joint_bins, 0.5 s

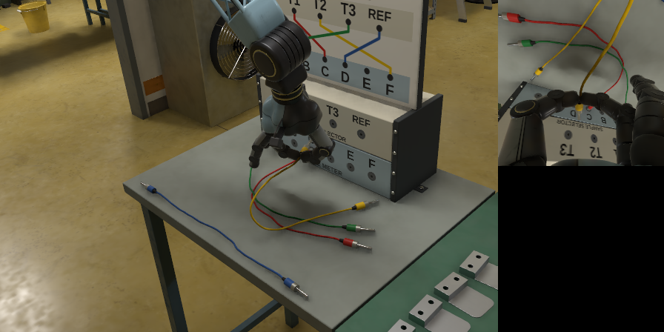R joints -7 80 -35 86 -88 -43 -21, 789 -159 124, 22 17 -96, -51 86 3, 0, tips 0 -15 158, 30 95 176, 0 8 159, -30 95 176. Torso joints 933. Camera 190 -979 735, 43 74 -52, 83 -55 -10

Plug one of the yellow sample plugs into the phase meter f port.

141 163 118 71 116 141 223 0 128 128 128 128 128 128 128 128 128 128 128 128 128
